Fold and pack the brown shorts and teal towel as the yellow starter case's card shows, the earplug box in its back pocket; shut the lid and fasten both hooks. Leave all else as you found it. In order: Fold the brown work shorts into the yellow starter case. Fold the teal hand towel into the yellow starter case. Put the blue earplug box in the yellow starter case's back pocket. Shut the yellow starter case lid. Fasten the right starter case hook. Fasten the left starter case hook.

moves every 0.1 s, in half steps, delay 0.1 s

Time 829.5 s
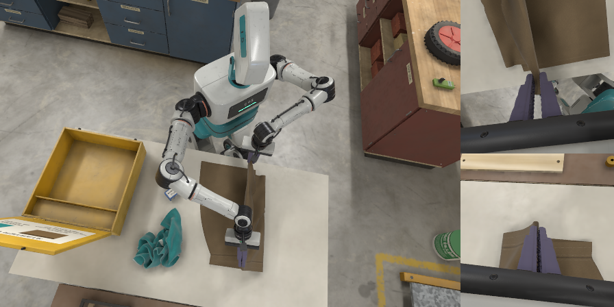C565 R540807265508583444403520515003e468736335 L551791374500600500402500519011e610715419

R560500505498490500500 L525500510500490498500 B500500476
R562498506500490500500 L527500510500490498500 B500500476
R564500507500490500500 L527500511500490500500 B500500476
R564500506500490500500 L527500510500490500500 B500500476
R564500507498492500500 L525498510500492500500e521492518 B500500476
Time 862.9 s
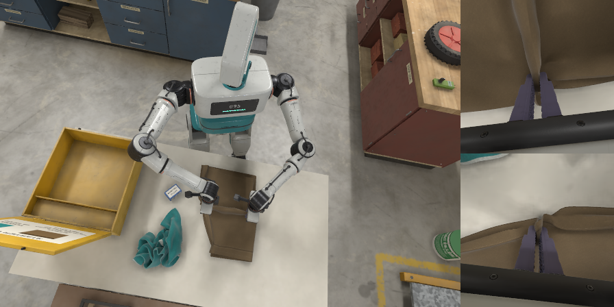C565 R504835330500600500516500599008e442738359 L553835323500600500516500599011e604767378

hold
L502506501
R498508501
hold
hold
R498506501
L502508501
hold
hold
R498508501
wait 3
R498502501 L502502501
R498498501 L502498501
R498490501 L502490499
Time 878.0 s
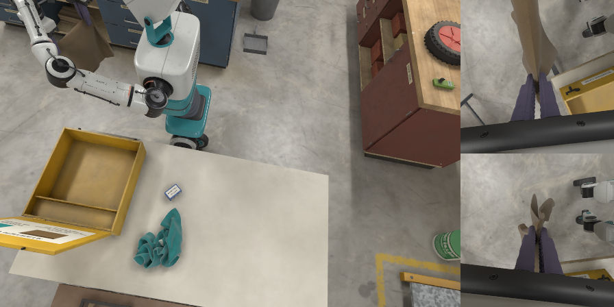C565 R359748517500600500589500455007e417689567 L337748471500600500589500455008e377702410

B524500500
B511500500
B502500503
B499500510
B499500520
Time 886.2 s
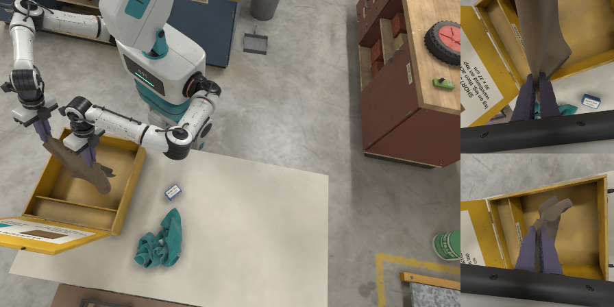C565 R351755371486595473544530584007e340695462 L395755348486595473544531585008e476702348

R494510467490484504500 L506512492491486502500
R496512466490484504500e497508494 L507512490490486504500
R494512464490486504500 L506512489490486504500
R496514463490486504500 L505514490490486504500
R494516464490486504500 L503516489491486502500
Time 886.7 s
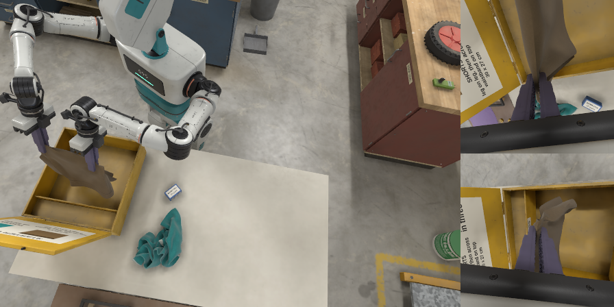C565 R349758361488592463531539587007e340698460 L397758346488592462531540586008e477702348

R496516466490486504500 L503516489491486502500
R496516466489486502500 L503516489490486504500
R496518466489486502500 L502518487490486504500
R494520467490486504500 L501520486490486504500
R497522467490490504500 L501522483489490502500
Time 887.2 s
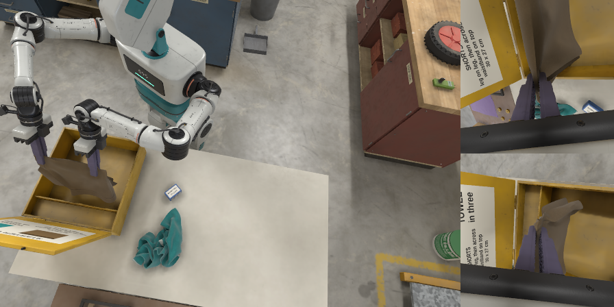C565 R348764352491588453517548586007e338703457 L397763342491588453518548586008e475703348

R496524469487496504500 L499526482487494504500
R494528470484498504500 L497530476486498502500
R495534472483500502500 L495534472486500502500e494508500
R495534474486500502500 L495532472486500502500
R497530479489500502500 L495528474487500504500
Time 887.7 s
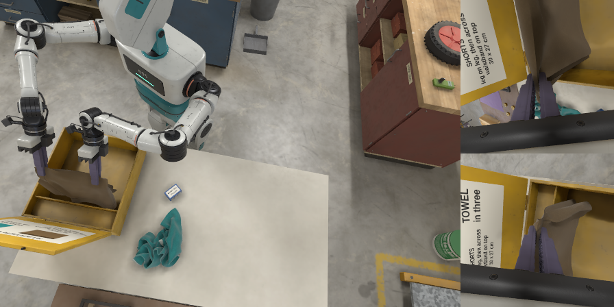C565 R347772343490581442513559580007e337709455 L397772336491581442513559580008e473706348

R498522483489500502500 L497524479491500502500
R499516487 L498516486493500501500
R499506496496500501500 L499506493
R500500500
hold
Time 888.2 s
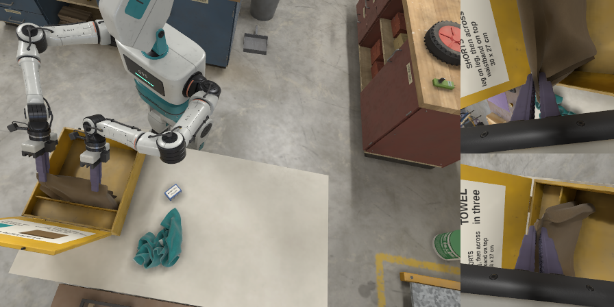C565 R346777340489577437512564576007e336713454 L396777331490577437513564576008e471709348

hold
hold
hold
R497498500
hold
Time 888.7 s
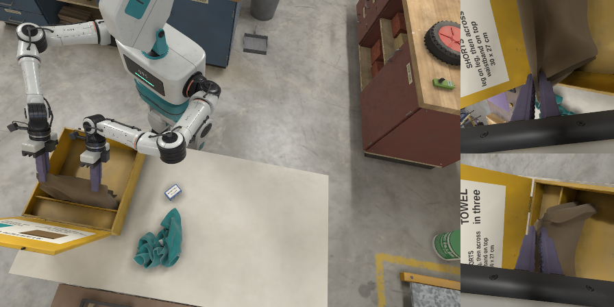C565 R346777340489577437512564576007e336713455 L396777331490577437513564576008e472709348

hold
hold
hold
hold
hold
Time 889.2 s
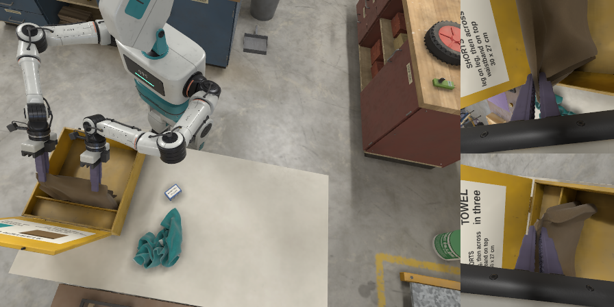C565 R346777340489577437512564576007e336713455 L396777331490577437513564576008e472709348

hold
hold
hold
hold
hold
hold
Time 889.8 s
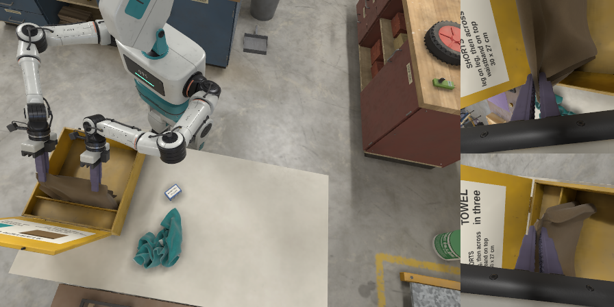C565 R346777340489577437512564576007e336713455 L396777331490577437513564576008e472709348

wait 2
R500504500 L500504500
R500510500e501498499 L500510500
R500518500 L501518501
R501520501 L501522501
R503524506 L501522504
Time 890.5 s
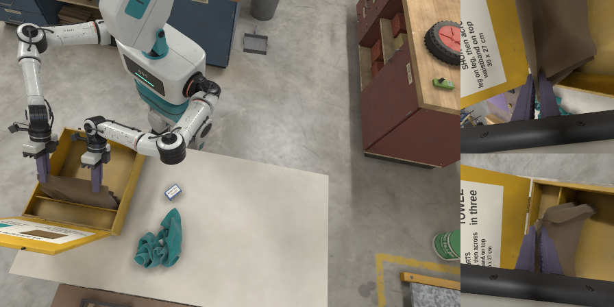C565 R346780340489577437512564576007e336713454 L396780331490577437513564576008e471710347

R502522511499500499500 L502520511
R503520521 L503520521
R505516528 L505518528
R506516530 L506514530
R505516528 L506514527
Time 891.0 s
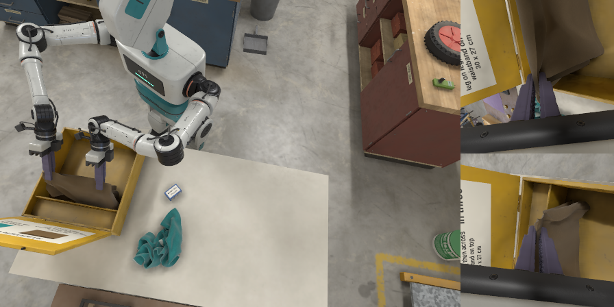C565 R347785345490576436513565575007e334716457 L397785337490577437513564576008e469713347

R505514528 L506514527
R503514527 L505514528
R505512528 L505512528e487498507
R505512528 L505512528
R505508526 L505508526
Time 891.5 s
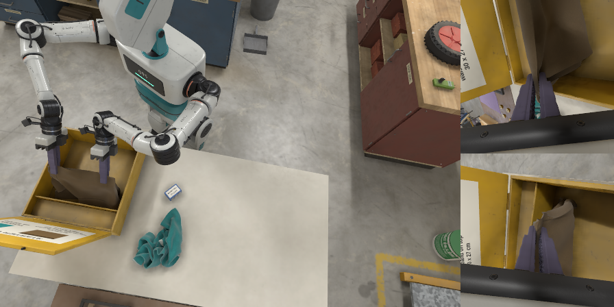C565 R348789353490576436513565575007e331717463 L398789344489576436513564575008e466714348

R505508523 L505508523
R502506517 L504506519
R501504513 L502502511
R501502507e501490501 L501500507
Re501492499
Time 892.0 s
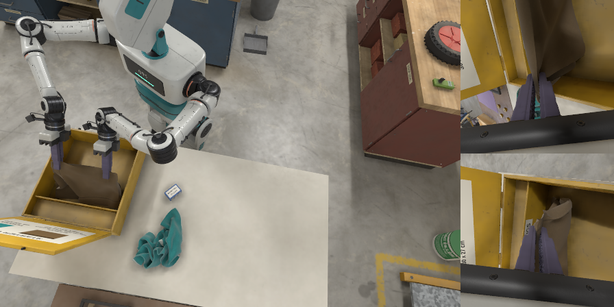C565 R349791358490576436513565575007e330718467 L399791349489577436513564575008e463715350

hold
hold
hold
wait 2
R500504503 L501504501
R501508507503500500500 L503508506
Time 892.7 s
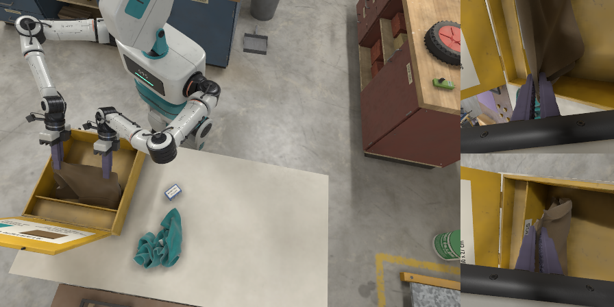C565 R349791358490576436513564575007e330717467 L399791350490577437513564576008e463715350

R502514511 L502514511503500500500
R502518514503500500500 L504518516
R502524520504500499500 L504522519504498499500
R502524523506500500500 L503526521504498499500
R502526523506500500500 L503528521506500500500
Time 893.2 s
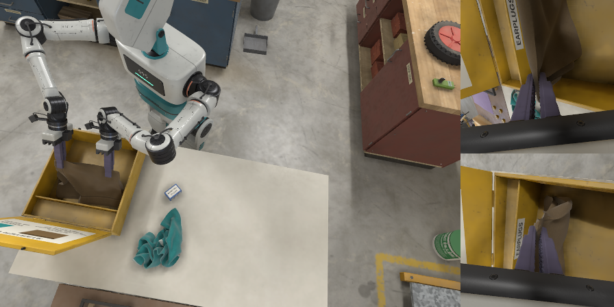C565 R350795361490578439513562577007e329718468 L399795353490578438513562577008e462717350

R503528521504500499500 L503526521506500500500
R505528520504500499500 L505526520504500499500
R503526521506500500500 L505528523504500499500
R503526521507500499500 L503528521507500499500
R503528521507500499500 L505528520507500499500
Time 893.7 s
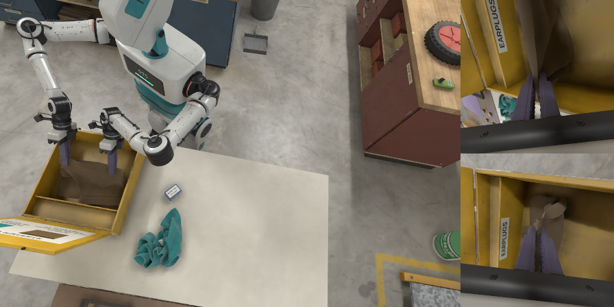C565 R351803367490581443513558580007e329721470 L400803359490581442513559580008e459722350

R503530521507500499500 L505528520507500499500
R503528521510500499500 L503528521510500499500
R503528521510500499500 L503528521510500499500
R503528521510500499500e502498493 L503528521510500499500e497510503
R505528523511500498500 L505528523511500498500
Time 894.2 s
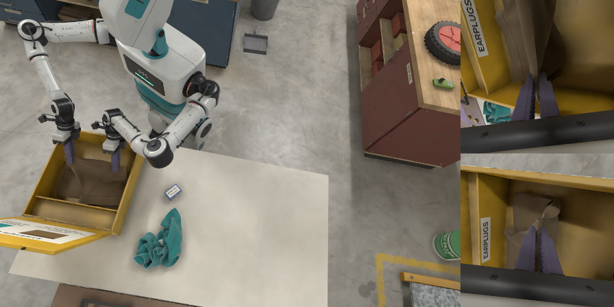C565 R352811373491586449514551585007e328723470 L401811365491586449514552585008e459727350

R503526521510500499500 L505526523510500496500
R503528521510500499500 L503528521510500499500
R505530523511500498500 L503528521510500499500
R505528523511500498500 L505528523511500498500
R503528524514500498500 L503528524514500498500
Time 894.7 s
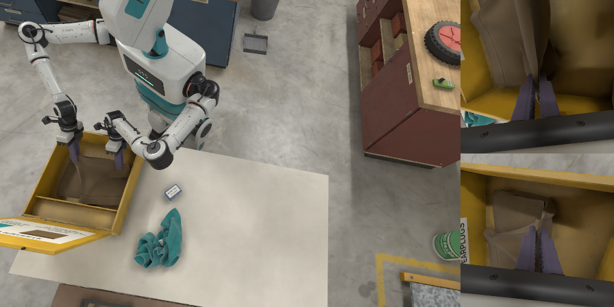C565 R353819379493591458515542589007e329724468 L402819371493590458515543589008e458732350

R503528524514500498500 L505528526514500498500
R503526524514500498500 L505526523514500498500
R505524523513500496500 L503524521514498498500
R505520520511500498500 L504520519511498498500
R504516516508500500500 L504516516507500499500
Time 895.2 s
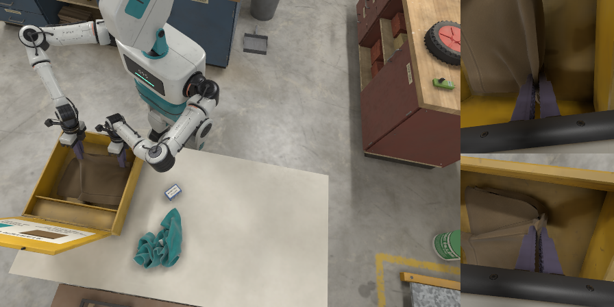C565 R354826386495595470516530594007e329725466 L403826378495595470515531594008e459737350

R501510510506500500500 L504512510506500500500
R500506506 L503506506
R500502503501500499500
hold
R499500499
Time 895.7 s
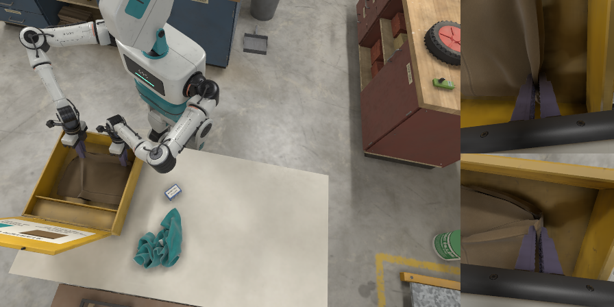C565 R354828388496597475516526595007e330726465 L404828380495596474515527595009e460739350

R499502499500500500535 L500502500501502499534
R500502500 L500502503
R500500503501500501500 L501502504503500500500
L501500504504500499500
R501498501501500499500 L500498503
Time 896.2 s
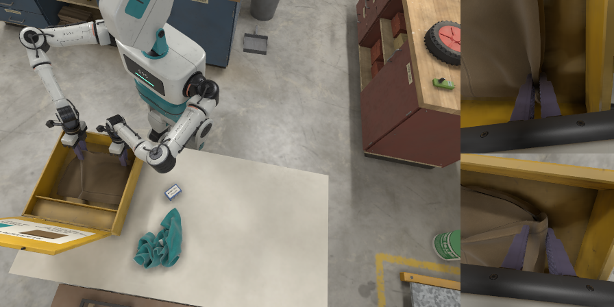C565 R354829389496597475516525595041e330726465 L404829381496597474516526595018e460739350

R500498503501500499500 L500498503503500500500
L498500504
R500500503501500501500
hold
hold
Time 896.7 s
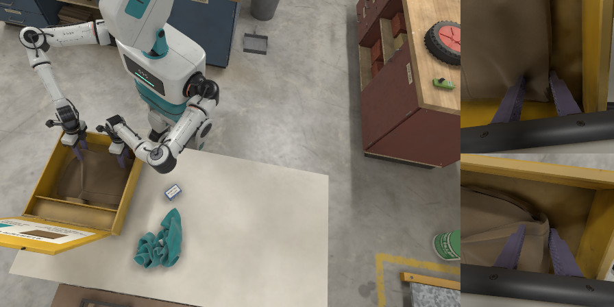C565 R354828389496597476516524596042e330726465 L404829381496597477516524596043e460739350

hold
R502498509504500499500 L502496509504500499500
R505494517509500498500 L504494516509500498500
R506490521513500496500 L505490523511500498500
R506486524516500496500 L505484526514500498500
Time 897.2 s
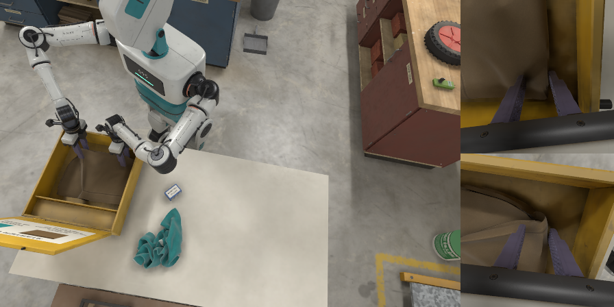C565 R355827392497598481516520597042e330725465 L404828384497598481516519597043e461739350

R504476519511500498500e504476496 L504476519514500498500
R501468510507500499500e503476500 L503468506510500499500e512482492
R503462506507500499500 L501460504507500499500e506472495
R503456503507500499500 L500456503506500497500e504472496
R500454503507500499500 L501454501506500497500e510478493
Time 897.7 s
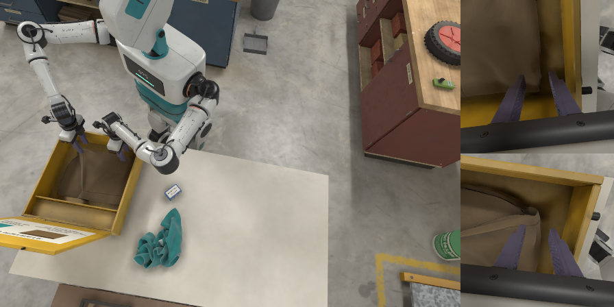C565 R356819396498599490516510598042e330720465 L405819388498600491516509598043e463736348

R500454500507498499500 L501454501506500500500
R500456500 L500456503504500499500
R500458500504500499500 L500458500504500499500
R499458499504502499500 L499460499504500499500
R500458497504500499500 L499458496504500499500
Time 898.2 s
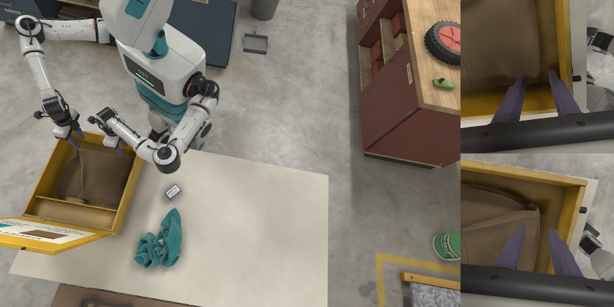C565 R356807396500600495516505599042e331715466 L405806388499600496516505599043e466730346

R499458496506500500500 L499458496504500499500
R499460496506500500500 L500458497504500499500
R500462494504500499500 L500462494504500499500
R499468496e507480496 L500470494
R497478497503500500500 L499476496501500499500
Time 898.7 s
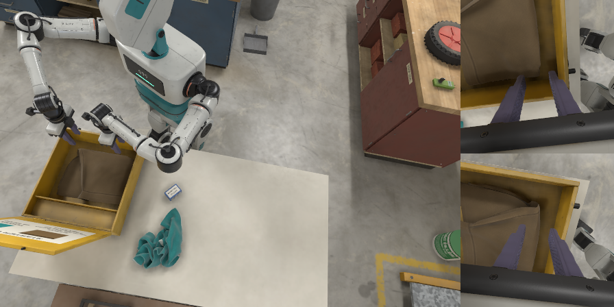C565 R356795395500600499516501599042e333710465 L405795386500600500516500599043e468725346

R500484497 L499484499
R501492499 L499492499
L500498500
hold
hold
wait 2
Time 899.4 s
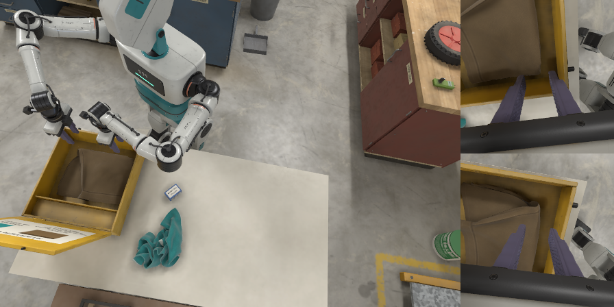C565 R356792394500600500516500599042e334708464 L405792386500600500517500599043e468724346

R500502500
hold
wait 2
L506500495501496501504
L512500489501490501500
L518500481500484500500
